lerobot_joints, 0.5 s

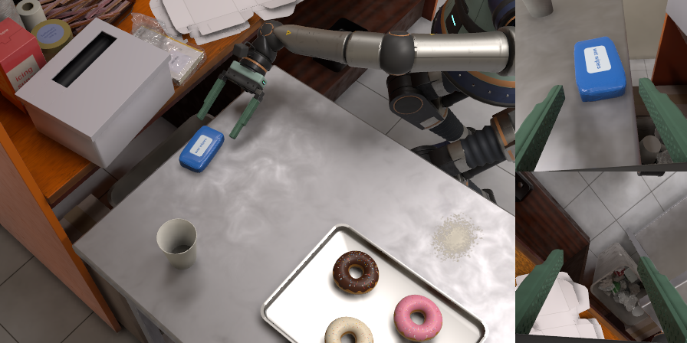R joints 138 19 -98 86 -46 100 -111, 358 -54 198, 0 0 -100, 0 100 0, 80. L joints 99 5 -123 44 52 -77 -79, 721 267 27, 59 70 -41, 76 -64 0, 80. Torso joints 125. Camera 644 1178 1225, 0 -55 -84, -100 6 -4
{"right_j1.pos": 137.5, "right_j2.pos": 18.7, "right_j3.pos": -98.0, "right_j4.pos": 86.5, "right_j5.pos": -45.5, "right_j6.pos": 100.5, "right_j7.pos": -111.2, "right_grip.pos": 100, "left_j1.pos": 98.7, "left_j2.pos": 5.2, "left_j3.pos": -122.7, "left_j4.pos": 44.2, "left_j5.pos": 51.9, "left_j6.pos": -77.2, "left_j7.pos": -79.5, "left_grip.pos": 100, "t1.pos": 124.7}

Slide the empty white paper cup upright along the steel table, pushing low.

{"right_j1.pos": 137.5, "right_j2.pos": 18.7, "right_j3.pos": -98.0, "right_j4.pos": 86.5, "right_j5.pos": -45.5, "right_j6.pos": 100.5, "right_j7.pos": -111.2, "right_grip.pos": 100, "left_j1.pos": 94.5, "left_j2.pos": 3.0, "left_j3.pos": -122.4, "left_j4.pos": 33.4, "left_j5.pos": 51.7, "left_j6.pos": -72.5, "left_j7.pos": -83.4, "left_grip.pos": 100, "t1.pos": 124.7}
